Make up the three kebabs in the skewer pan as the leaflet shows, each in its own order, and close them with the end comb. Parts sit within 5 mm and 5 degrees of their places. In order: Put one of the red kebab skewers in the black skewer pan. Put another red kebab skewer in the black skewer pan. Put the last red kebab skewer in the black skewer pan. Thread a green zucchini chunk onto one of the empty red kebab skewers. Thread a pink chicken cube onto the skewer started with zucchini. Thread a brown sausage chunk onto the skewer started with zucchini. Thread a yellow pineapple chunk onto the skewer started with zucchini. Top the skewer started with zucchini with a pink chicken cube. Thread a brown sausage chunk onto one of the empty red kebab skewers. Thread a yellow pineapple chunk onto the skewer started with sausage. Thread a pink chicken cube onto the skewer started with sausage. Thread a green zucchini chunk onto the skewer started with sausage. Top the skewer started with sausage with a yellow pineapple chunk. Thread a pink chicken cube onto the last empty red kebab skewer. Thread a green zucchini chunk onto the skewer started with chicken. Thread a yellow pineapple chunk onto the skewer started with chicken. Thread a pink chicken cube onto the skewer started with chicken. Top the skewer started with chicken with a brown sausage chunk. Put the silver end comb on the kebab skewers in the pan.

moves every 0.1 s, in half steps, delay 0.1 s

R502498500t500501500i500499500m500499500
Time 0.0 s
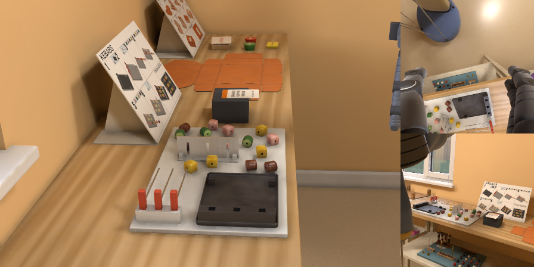C524 R595599494500600501457501410152t500408677i515590678m485590678e580499599

R495500507500492500500t500505500i500495500m500495500e505486511
R485500514500478500500t500506500e515460523
R472500523498464502500t500511500i500489500m500489500e530428531
R461502532496452502500t500511500i500489500m500489500e546402535
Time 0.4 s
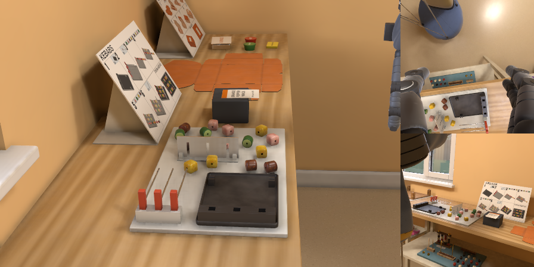C524 R592599495500600501468501405149t500414677i515585678m485585679e582495601

R456502539496444500500t500509500i500489500m500489500e542418538
R454500539496442500500t500507499i500490499m500490499e525456544
R450502540496442500500t500505499i500490499m500490499e511482545
R448504540498442500500t500505500i500489500m500489500e507490542
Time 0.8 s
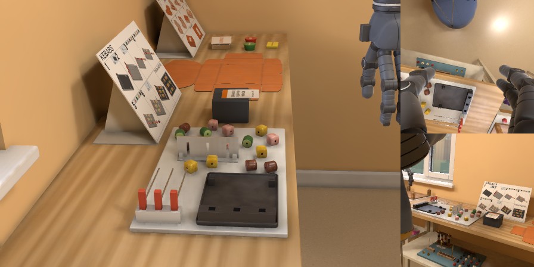C524 R582600504500600498510498400122t500426677i515570678m485570678e590478607

R452504538498442498500t500507500i500488500m500488500e506490538
R454502537498442500500t500508500i500488500m500488500e508488533
R454502537498442500500t500509500i500488500m500488500e509488527
R454504537498444500500t500509500i500488500m500488500e509488523
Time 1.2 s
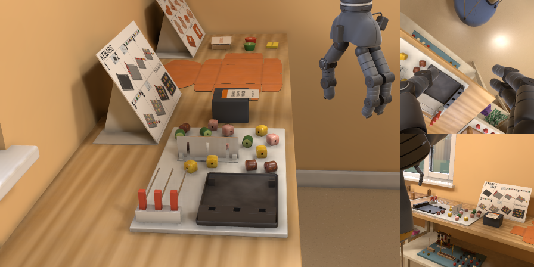C524 R571602512502600497552496415100t500434677i515557678m485557678e591475615

R452504538498444500500t500509500i500488500m500488500e510488517
R452504538498442498500t500509500i500488500m500488500e509488511
R450504538498442498500t500509500i500488500m500488500e509488505
R452504538500442500500t500509500i500488500m500488500
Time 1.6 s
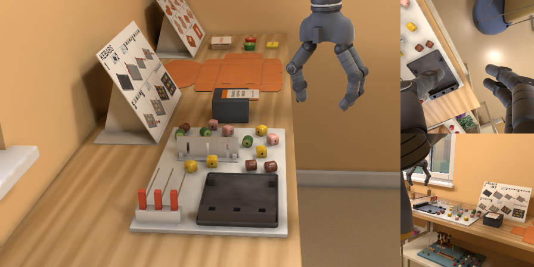C524 R560603521506600497584493445076t500444677i515543678m485543678e594472618

R452504536500442500500t500512500i500488500m500488500
R452502536500442500500t500512500i500488500m500488500
R454502535500442498500t500512500i500488500m500488500
R454504537500442498500t500512500i500495500m500495500e511484475
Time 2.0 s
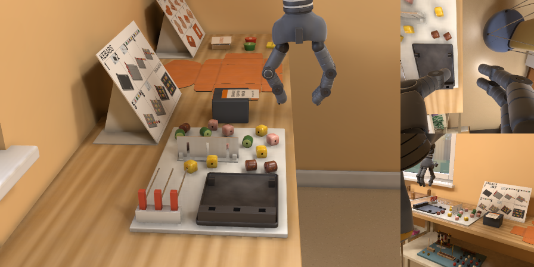C524 R548604529508600499599492487049t500457677i515529678m485529678e596469617

R452504538500442500500t500512500i500495500m500495500e512482466
R452504536500442500500t500512500i500498500m500498500
R452502536500442500500t500502499i500497499m500497499e497502476
R454504535502442500500t500508497i500492497m500492497e488516485
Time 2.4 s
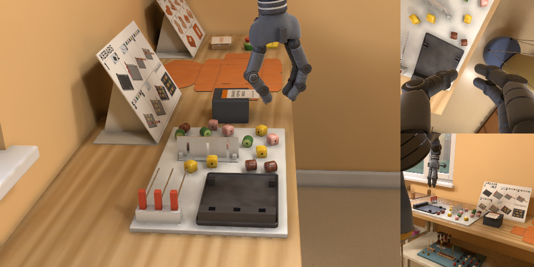C524 R537606538510599503594490531029t500472677i515523678m485523678e598465610

R454506537502442500500t500502500i500498500m500498500e483522492
R454504537502444500500t500509498i500495499m500495499e481526496
R461502530502452500500t500512497i500493498m500493498e480528500
R474502521502464500500t500499501i500502501m500502501e482526504
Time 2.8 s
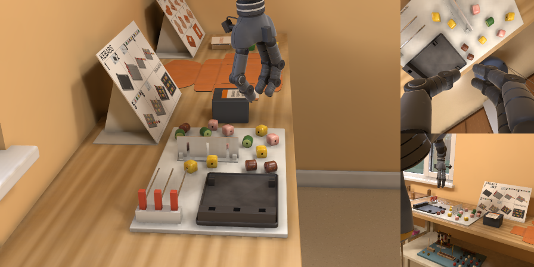C524 R526607546509599507573488568018t500477675i515518677m485518677e596469609

R487500511502478502500t500496503i500506502m500506502e488518503
R494498505t500494503
hold
hold
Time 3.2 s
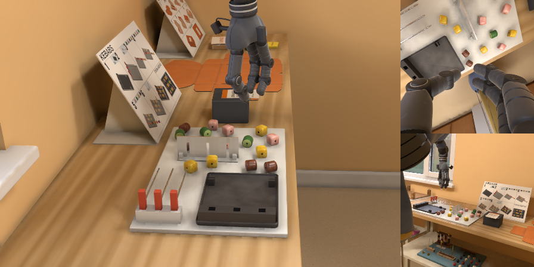C524 R523607548508599509563488577023t500476677i515522678m485522678e594472610

hold
hold
R504496500
hold
R504496498
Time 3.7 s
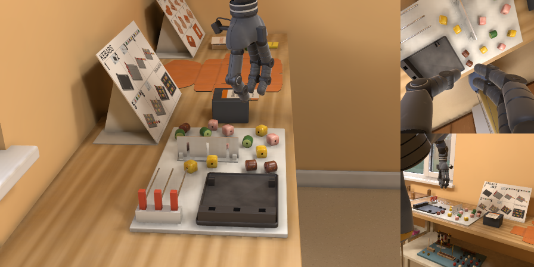C524 R524607548508599509563488577024t500476677i515522678m485522678e594472610

hold
hold
hold
B501503500
B503512500
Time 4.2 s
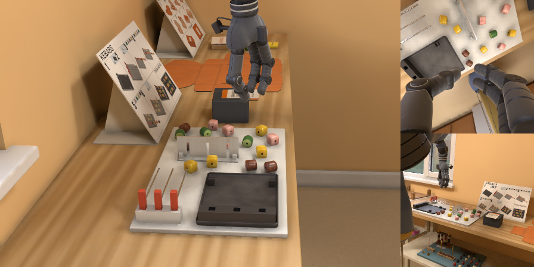C524 R524607548508599509563488577024t500476677i515522678m485522678e594472609

B507524500
B510535499
B512544499
B514552499
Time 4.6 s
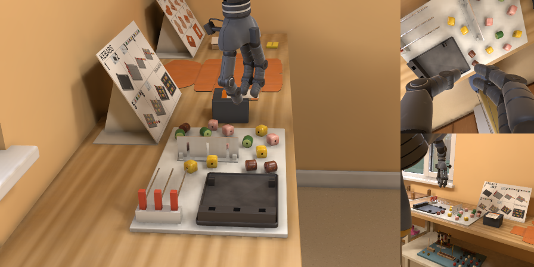C524 R517607541507599509563488577024t500476677i515522678m485523678e587472601

B516557500
B517559500
B517559499
B516557499
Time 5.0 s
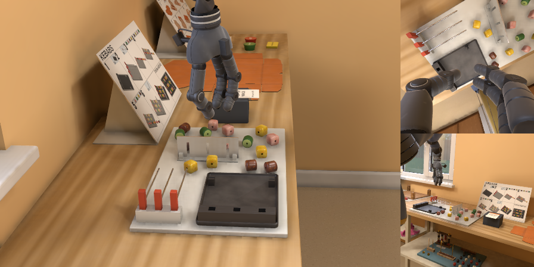C524 R500607522508599509563488577024t500476677i515522678m485523678e571472583

B514552500
B512544500
B510535500
B507524500
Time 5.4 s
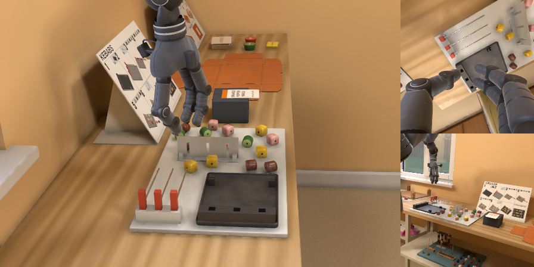C524 R485608504508599510563487576024t500476677i515522678m485523678e555472566

B503512500
hold
hold
hold
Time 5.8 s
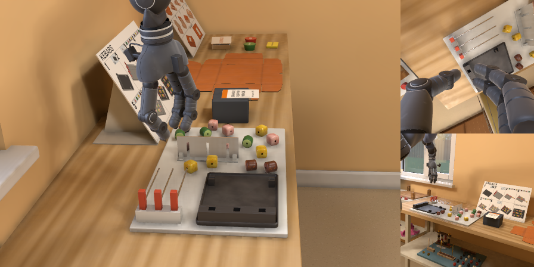C524 R480607500508599510563488576024t500476677i515522678m485523678e551472561

hold
hold
hold
hold
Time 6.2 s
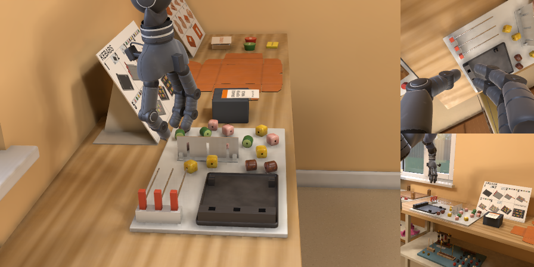C524 R480607500508599509563488576024t500476677i515522678m485523678e551472561

R502518500
R502544498e471546511
R502570496e458570517
R499584494e452586520
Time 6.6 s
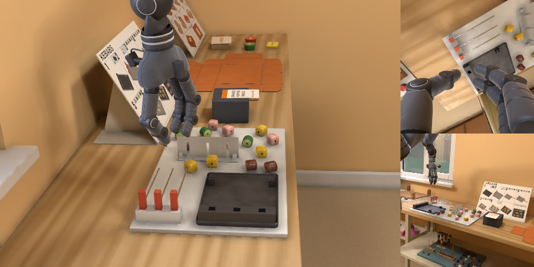C524 R481612499508599509563488576024t500476677i515522678m485523678e548476562

R499588494e454590517
R502584496e463578510
R504566498e471566509
R504546498e478558515
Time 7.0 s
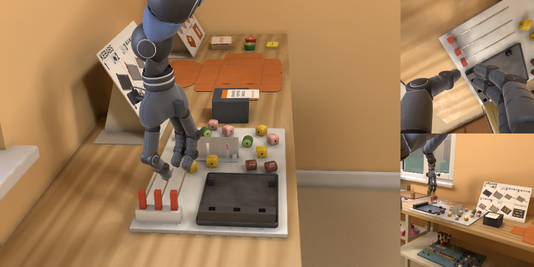C524 R480631499508599509563488577024t500476677i515522678m485523678e539494565

R502522500e487536512
Re495516505
R502496500
hold
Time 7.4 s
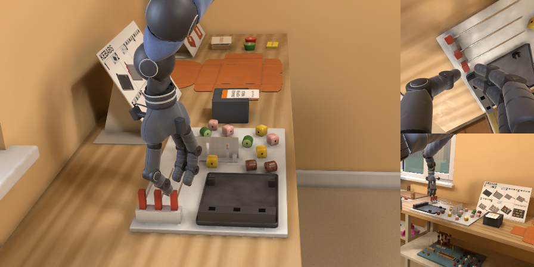C524 R480638499508599509563488577024t500476677i515522678m485523678e536501567

R502502500
R502520496
R499536494t500501500i500499500m500499500
R500540496t500504499i500497499m500497499e484548504
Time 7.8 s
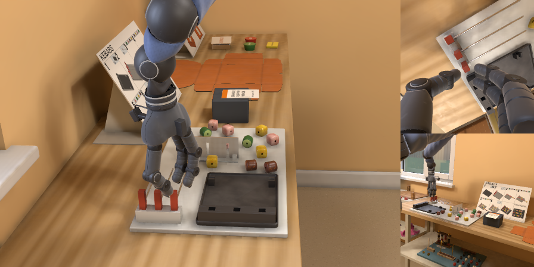C524 R480640498508599509563488577024t500476677i515522678m485523678e536503567

R500532498t500502500i500498500m500498500e484554514
R504518500t500503499i500497499m500497499e489538511
Rt500499500i500501500m500501500
Rt500500501i500499500m500499500
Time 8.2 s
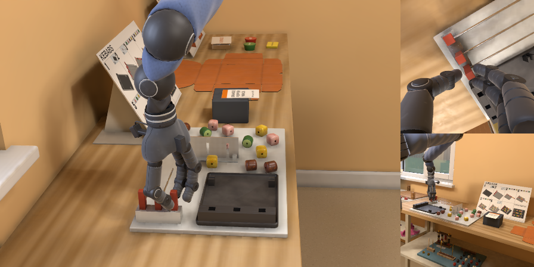C524 R480647498508599509563488577019t500479676i515520678m485520678e533511569

R502496500t500503500i500497500m500497500
Rt500504500i500496500m500496500
Rt500505500i500496500m500496500
Rt500505500i500496500m500496500
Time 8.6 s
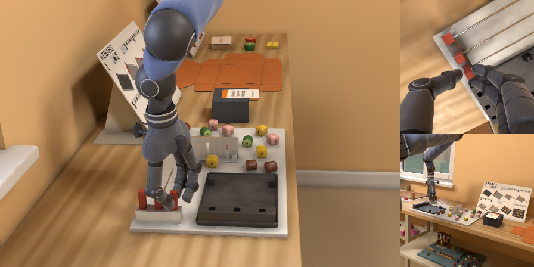C524 R480647498508599509563488577015t500481676i515518678m485518678e533511569

Rt500505500i500496500m500496500
Rt500505500i500495500m500496500
Rt500499500i500501500m500496500
Rm500496500
